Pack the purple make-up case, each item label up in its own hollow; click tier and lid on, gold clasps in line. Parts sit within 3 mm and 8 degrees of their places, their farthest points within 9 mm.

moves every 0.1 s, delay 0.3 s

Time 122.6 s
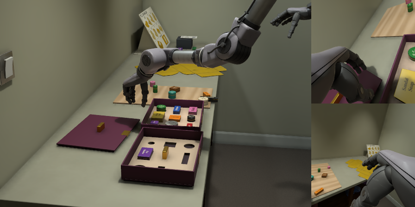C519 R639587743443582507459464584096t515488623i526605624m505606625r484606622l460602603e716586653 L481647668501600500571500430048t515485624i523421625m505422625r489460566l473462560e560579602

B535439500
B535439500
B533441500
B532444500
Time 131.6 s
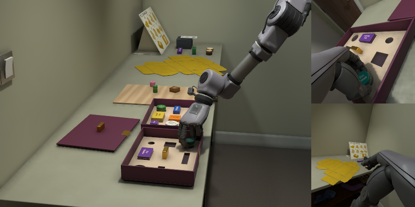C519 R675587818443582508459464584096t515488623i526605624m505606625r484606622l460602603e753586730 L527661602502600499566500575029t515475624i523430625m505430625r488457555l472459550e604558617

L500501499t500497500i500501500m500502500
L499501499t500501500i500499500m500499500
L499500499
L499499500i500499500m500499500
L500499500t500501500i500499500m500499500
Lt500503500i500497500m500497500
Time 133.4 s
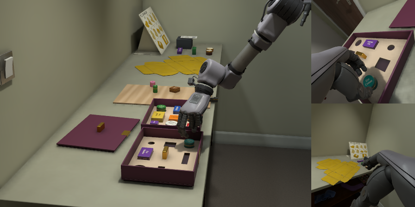C519 R675587818443582507459464584096t515488623i526605624m505606625r484606622l460602603e753586730 L527651605501600499567500575036t515479624i523427625m505428625r489460566l473462560e601546608

L511500554501507500500t500495499i500503500m500503499r500500499
L512500555501507500500t499500500i500499500m500500499r500501500l500500501
L511500553500507500500t499500500i500501500m500499500
L511501553500507500500r500500501
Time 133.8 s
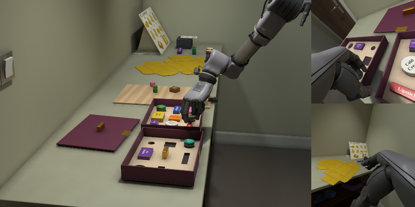C519 R675587818444582508459464584096t515488623i526605624m505606625r484606622l460602603e753586730 L531648625501600499573500568035t515478624i523428625m505429625r489459566l473462559e602546608

L511501553501506500500t500501500
L511501553501506500500
L511500553500507500500
L511500555500507500500
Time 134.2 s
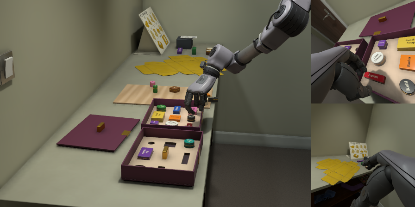C519 R675587818444582508459464584096t515488623i526605624m505606625r484606622l460602603e753586730 L537647649501600499580500560033t515477624i523429625m505429625r489460566l473462560e609559615

L511501554501507500500
L511501553501507500500
L511500552501507500500
L511500553501507500500
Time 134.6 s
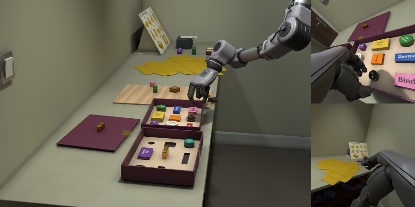C519 R675587818444582508459464584096t515488623i526605624m505606625r484606622l460602603e753586729 L541647672501600499585500552033t515478624i523429625m505429625r489460566l473462560e617574629

L511500553500506501500
L512500554500506501500
L512500553501507500500
L511501553501507500500
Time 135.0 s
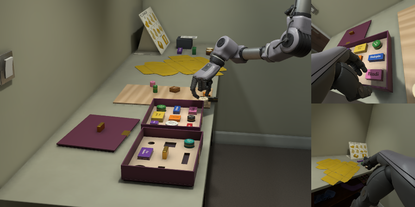C519 R675587818444582508459464584096t515488623i526605624m505606625r484606622l460602603e753586729 L546648695501600500590499543033t515478624i523429625m505429625r489460566l473462560e625584647

L510501552500507500500
L511501552500507500500
L510503547501506500500
L509507540501505500500
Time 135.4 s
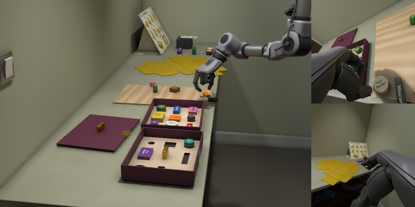C519 R675587818444582508459464584096t515488623i526605624m505606625r484606622l460602603e753586729 L551648718500600500594500534033t515478624i523429625m505429625r489460566l473462560e632589668

L506512531500504500500
L504515520
L502515509501501500500
L501512502
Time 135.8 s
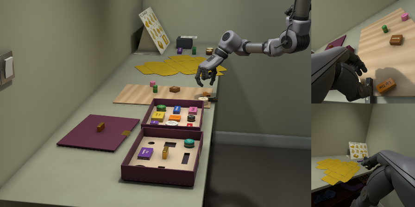C519 R675587818444582508459464584096t515488623i526605624m505606625r484606622l460602603e753586729 L556649738500600500597500525033t515478624i523429625m505429625r489460566l473462560e635588684

L500506499
hold
hold
L500506500
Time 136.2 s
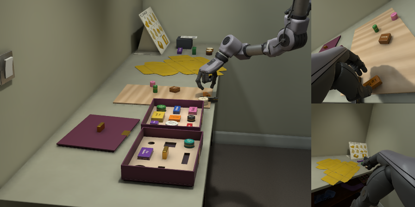C519 R675587818444582508459464584096t515488623i526605624m505606625r484606622l460602603e753586730 L557655744500600500597500523033t515478624i523429625m505429625r489460566l473462560e634588689

L499512501
L499514501
L500513500t500499500i500501500m500501500
L501510499t500495500i500504500m500505500
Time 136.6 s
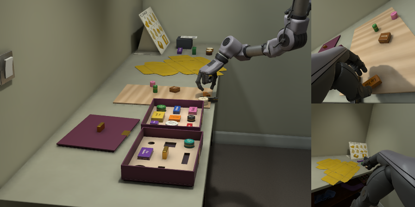C519 R675587818444582508459464584096t515488623i526605624m505606625r484606622l460602603e753586730 L557657743500600500597500523033t515478624i523429625m505429625r489460566l473462560e634588689

L500507500t500492500i499508500m500508500
Lt500490500i499510500m500511500
Lt501498500i500501500m500501500
Lt501494499i500502499m500503499r500500498l500500498
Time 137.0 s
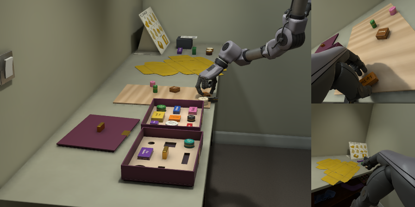C519 R675587818444582508459464584096t515488623i526605624m505606625r484606622l460602603e753586730 L557662743500600500597500523031t515476624i523430625m505430625r489460566l473462560e632587691

Lt501489497i500504499m500503498r500500497
Lt501488497i499507499m500506498l500500497
Li499507498m500506498r500500497
L500499500t501489497m500507498r500500497l500500498
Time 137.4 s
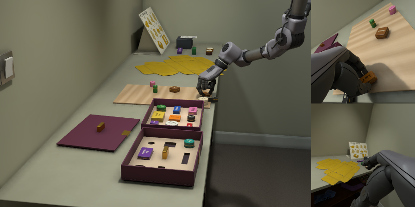C519 R675587818444582508459464584096t515488623i526605624m505606625r484606622l460602603e753586730 L557663744500600500597500523019t515470624i522436625m505436625r489460566l473462559e632587691

L500493500l500500498
L500485500r500500497l500500498
L500476500l500500498
L500470498499500500500
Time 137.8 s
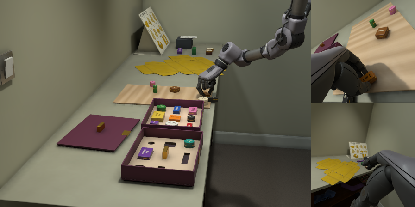C519 R675587818443582508459464584096t515488623i526605624m505606625r484606622l460602603e753586730 L557663744500600500597500523015t515468624i522438625m505438625r489460562l473462556e632587691

L496468487499502500500r500499497l500499498
L490470474500505500500
L485482460500508500500
L483493453499509500500r500499499l500499498
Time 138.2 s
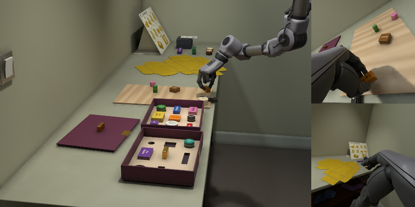C519 R675587818443582507459464584096t515488623i526605624m505606625r484606622l460602603e753586730 L557653743500600500597500523015t515468624i522438625m505438625r489460559l473462554e634588689

L482498450499509500500
L482499451500509500500
L481500451500510500500
L482500451500510500500
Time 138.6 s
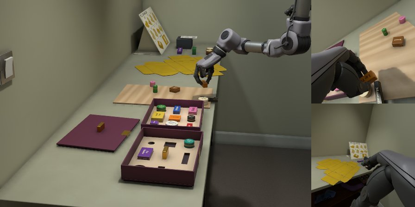C519 R675587818443582507459464584096t515488623i526605624m505606625r484606622l460602603e753586730 L551645728500600500599500513015t515468624i522438625m505438625r488459557l473461552e632589672

L482500450500509500500
L482500451500509500500
L482500452500509500500
L484499456500509500500
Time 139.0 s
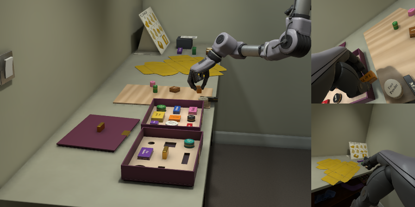C519 R675587818443582507459464584096t515488623i526605624m505606625r484606622l460602603e753586730 L543645707500600500600500498015t515468624i522438625m505438625r488458556l472461551e624584647

L486499462500507500500
L488500467500506500500
L490500473500505500500
L493500479500504500500
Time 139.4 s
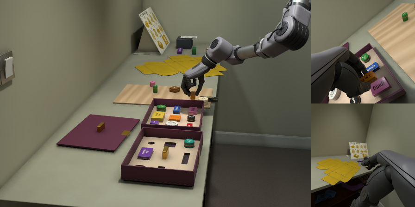C519 R675587818443582507459464584096t515488623i526605624m505606625r484606622l460602603e753586730 L536645687500600500599500484015t515468624i522438625m505438625r488458556l472461551e613570625

L496500489
hold
hold
B499501500
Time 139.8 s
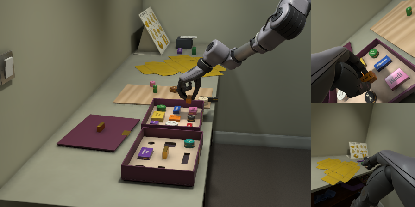C519 R675587818443582507459464584096t515488623i526605624m505606625r484606622l460602603e753586730 L531644675500600500597500477015t515468624i522438625m505438625r488458556l472461551e606559616

B497504500
B492509500
B487516500
B480523500
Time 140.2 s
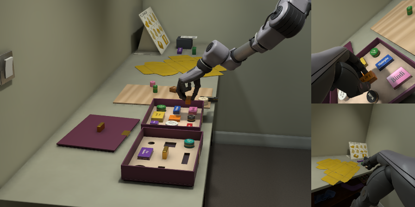C519 R675587818444582508459464584096t515488623i526605624m505606625r484606622l460602603e753586729 L531645674500600500597500477015t515468624i522438625m505438625r488458556l472461551e606559616

B475529500
B471534500
B467539501
B463544501
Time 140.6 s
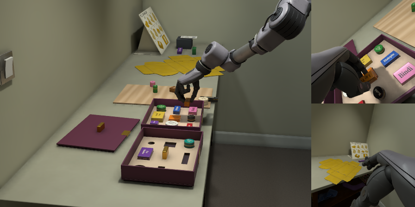C519 R673587810444582507459464584096t515488623i526605624m505606625r484606622l460602603e751586722 L529645666500600500597500477015t515468624i522438625m505438625r488458556l472461551e604559608

B459547500
B457550500
B455552500
B454554501
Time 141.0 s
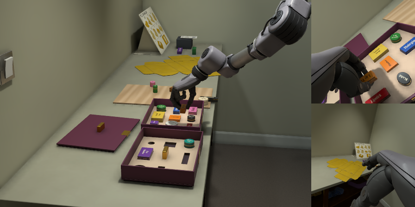C519 R667587789444582507459464584096t515488623i526605624m505606625r484606622l460602603e745586701 L523645645500600500597500477015t515468624i522438625m505438625r488458556l472461551e598559587

B453555501
B455554500
B456551500
B457550500
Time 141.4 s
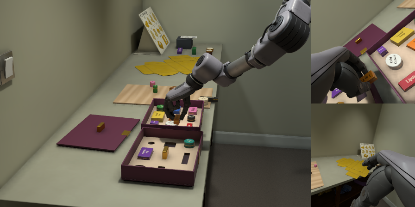C519 R659587760444582507459464584096t515488623i526605624m505606625r484606622l460602603e738586672 L516645616500600500597500477015t515468624i522438625m505438625r488458556l472461551e591559558

B460547500
B464543500
B468538501
B472533501
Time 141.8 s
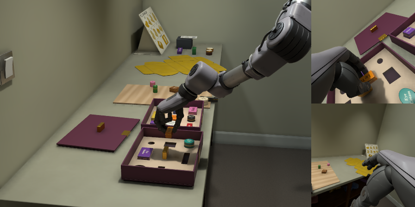C519 R652587731444582507459464584096t515488623i526605624m505606625r484606622l460602603e730586644 L508645587500600500597500477015t515468624i522438625m505438625r488458556l472461551e583559529

B475528500
B481522500
B487515500
B493509500
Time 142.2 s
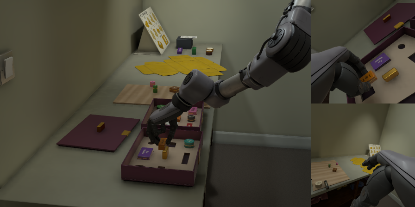C519 R646587710444582507458464584096t515488623i526605624m505606625r484606622l460602603e724586622 L502645565500600500597500477015t515468624i522438625m505438625r488458556l472461551e577559508

hold
hold
hold
hold
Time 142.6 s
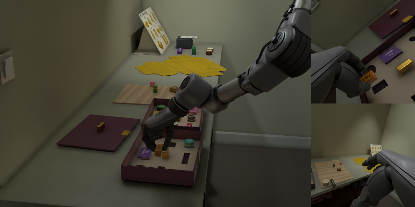C519 R643587700443582507459464584096t515488623i526605624m505606625r484606622l460602603e722586613 L500645556500600500597500477015t515468624i522438625m505438625r488458556l472461551e575559498

hold
hold
L502509502
L504519503501501500500
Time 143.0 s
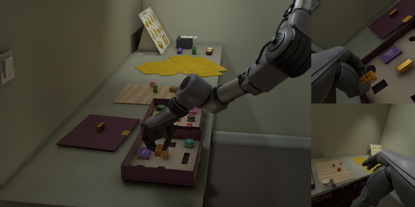C519 R643587701443582507458464584096t515488623i526605624m505606625r484606622l460602603e722586613 L500645556500600500597500477015t515468624i522438625m505438625r488458556l472461551e575559499

L504525503
L501526501
L499521500
L500515500
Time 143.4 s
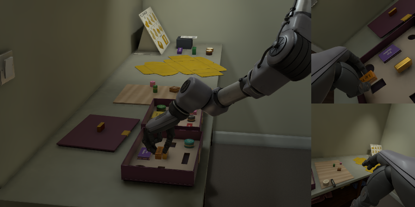C519 R643587701443582507458464584096t515488623i526605624m505606625r484606622l460602603e722586613 L501648557500600500597500477015t515468624i522438625m505438625r488458556l472461551e577562501

L500509500
L500505500
hold
hold
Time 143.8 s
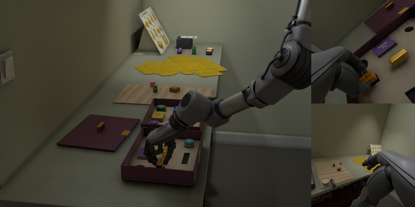C519 R643587701444582507458464584096t515488623i526605624m505606625r484606622l460602603e722586613 L501658557500600501597500476015t515468624i522438625m505438625r488458556l472461551e581569507

hold
L500501500
L499502500498499501500
L499503500
L500504501
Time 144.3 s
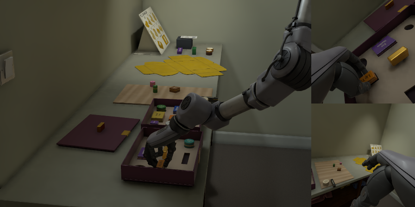C519 R643587701443582507458464584096t515488623i526605624m505606625r484606622l460602603e722586613 L501659557500600501597500476015t515468624i522438625m505438625r488458556l472461551e582570508

L500505500
L500505500
L500504500
hold
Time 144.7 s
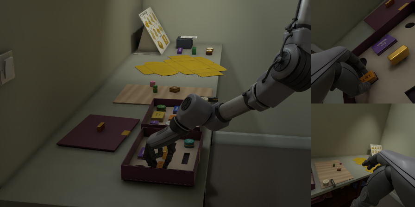C519 R643587701443582507458464584096t515488623i526605624m505606625r484606622l460602603e722586613 L501660557499600499597501477015t515468624i522438625m505438625r488458556l472461551e582572510

Lt502488497i500505499m500506497r500499499l500499500
hold
hold
Lt501494498i500503499m500503499
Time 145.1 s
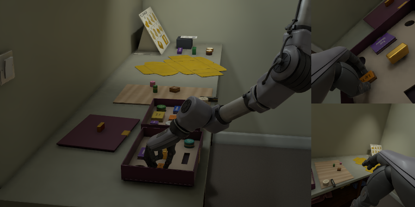C519 R643587701443582507458464584096t515488623i526605624m505606625r484606622l460602603e722586613 L501662557499600499597501477015t515468624i522438625m505438625r488458556l472461551e582572511

L500501500t499500500i500501500m500500501r500501501l500501500
Lt499501500i500500499m500499500
L501500500i500499500
L501500499t500501500m500499500
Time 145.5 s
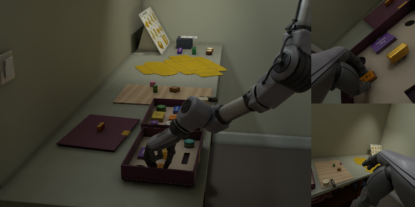C519 R643587701443582507458464584096t515488623i526605624m505606625r484606622l460602603e722586613 L501662557499600499597500477016t516468624i522437625m505438625r488457555l472460551e582572511

Lt500502500i500499500m500499500
Lt500505500i500496500m500495500
Lt500506500m500496500
Lt500504500i500497500m500497500
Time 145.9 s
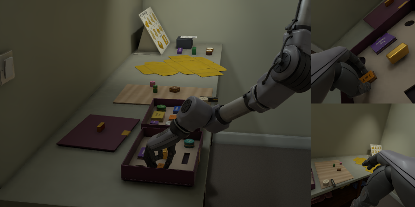C519 R643587701443582507458464584096t515488623i526605624m505606625r484606622l460602603e722586613 L501662557499600499597500477019t515470624i522436625m505436625r488458556l472461551e582572511

L500498500t500501500
L500492500
L500485500t500501500i500499500m500498500r500501503l500501503
L500476501t500503500i500497500m500496500r500501505l500501504
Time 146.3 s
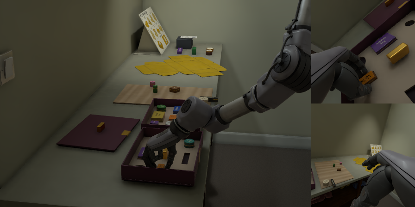C519 R643587701443582507458464584096t515488623i526605624m505606625r484606622l460602603e722586613 L501662557499600499597501477028t515475624i522432625m505432625r488458556l472461551e582572511

L499471506500501500500i500496500r500502506l500500506
L498474522500503500500r500501506l500501505
L498480539500506499500r500501505l500501504
L497490550500507499500t500501500r500500503
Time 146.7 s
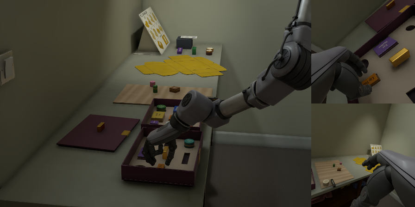C519 R643587701443582507458464584096t515488623i526605624m505606625r484606622l460602603e722586613 L501655557499600499597501477030t515476624i522431625m505431625r488459559l473462553e581568506

L497496552500508500500
L497499553500508500500l500500501
L497500552500508500500
L496500552500508500500
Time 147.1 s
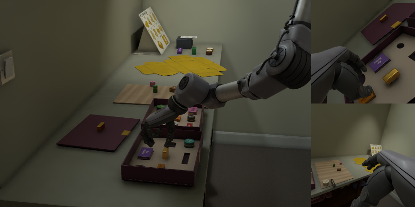C519 R643587701443582507459464584096t515488623i526605624m505606625r484606622l460602603e722586613 L500647571500600499595500470034t515478624i523428625m505428625r489460565l473463559e579571510

L497500551500508500500
L497499552501508500500
L497500552501508500500
L496500552500508500500
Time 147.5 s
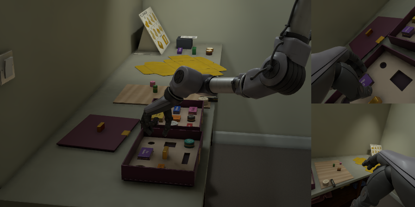C519 R643587701444582507459464584096t515488623i526605624m505606625r484606622l460602603e722586613 L499647594500600499591500459035t515478624i523428625m505428625r489460566l473463560e580581530

L497500551500508500500
L497499550500508500500
L497500547500507500500
L497500542501506500500
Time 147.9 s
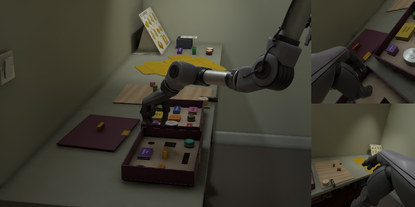C519 R643587701444582507459464584096t515488623i526605624m505606625r484606622l460602603e722586613 L498647616500600499585500448035t515478624i523428625m505428625r489460566l473463560e579584551

L498500534501505500500
L499499526500504500500
L499499520500503500500
L499500510
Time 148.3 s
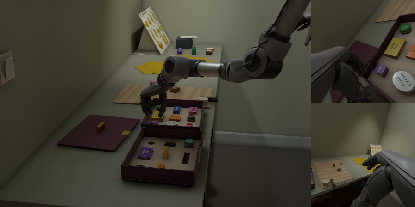C519 R643587701444582507459464584096t515488623i526605624m505606625r484606622l460602603e722586613 L497647637500600499579500439035t515478624i523428625m505428625r489460566l473463560e576582570

hold
hold
hold
L500500500 B501499500
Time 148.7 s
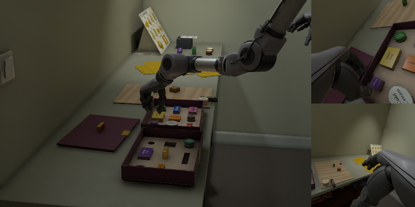C519 R643587701443582507458464584096t515488623i526605624m505606625r484606622l460602603e722586613 L496646646500600500577500436035t515478624i523428625m505428625r489460566l473463560e574580578

B504497500
B511492500
B519487500
B526482500
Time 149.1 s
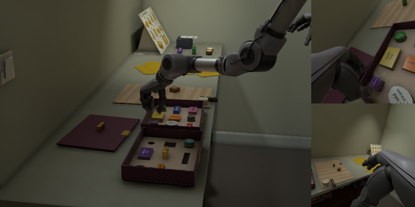C519 R643587701443582507458464584096t515488623i526605624m505606625r484606622l460602603e722586613 L496647645500600500577500436035t515478624i523428625m505428625r489460566l473463560e574580579

B532477500
B539472501
B544469501
B548467500
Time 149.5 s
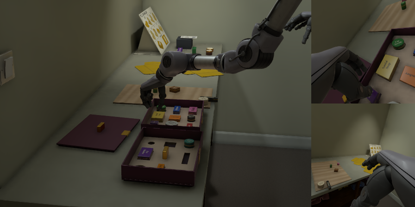C519 R643587711443582507459464584096t515488623i526605624m505606625r484606622l460602603e722586622 L496647656500600500577500436035t515478624i523428625m505428625r489460566l473463560e575580587

B551464500
B555461501
B556460501
B557460500
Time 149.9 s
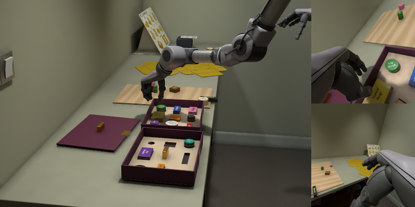C519 R643587735443582507458464584096t515488623i526605624m505606625r484606622l460602603e722586644 L496647679500600500577500436035t515478624i523428625m505428625r489460566l473463560e575580609

B557460500
B556460501
B553462501
B551464500
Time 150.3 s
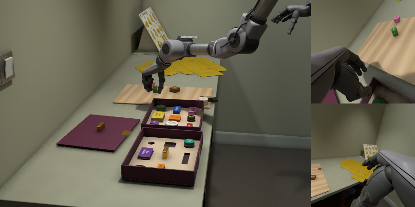C519 R643587765443582507458464583096t515488623i526605624m505606625r484606622l460602603e722586674 L496647709500600500577500436035t515478624i523428625m505428625r489460566l473463560e575580639

B549466500
B544470501
L500500499 B537474501
B531477500
